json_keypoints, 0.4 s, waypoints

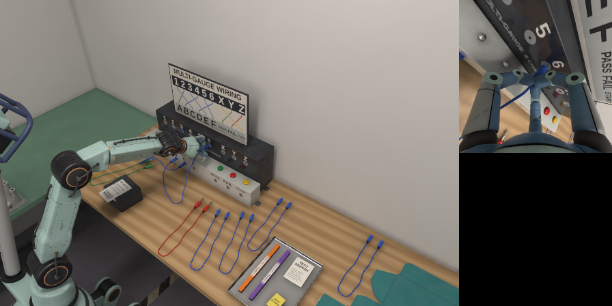R 703 -79 155, 79 0 -61, 31 -87 40, 1, tips 0 -10 132, 6 3 129, -8 5 132. Base. Camera -167 -976 1186, 58 50 -65, 64 -77 -3
{"arm": {"points": [607.9, -79.2, 228.8, 699.4, -70.2, 151.0, 705.9, -88.7, 159.5], "thumb": [0.0, -10.1, 132.0], "index": [5.5, 2.9, 129.4], "middle": [-8.5, 4.7, 132.4]}, "base": [0.0, 0.0, 0.000]}

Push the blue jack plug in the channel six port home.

{"arm": {"points": [620.5, -78.7, 228.0, 712.4, -70.3, 150.7, 718.5, -87.8, 158.7], "thumb": [0.0, -2.1, 126.7], "index": [-0.6, -0.3, 125.2], "middle": [3.5, -1.8, 123.8]}, "base": [0.1, 0.0, 0.000]}
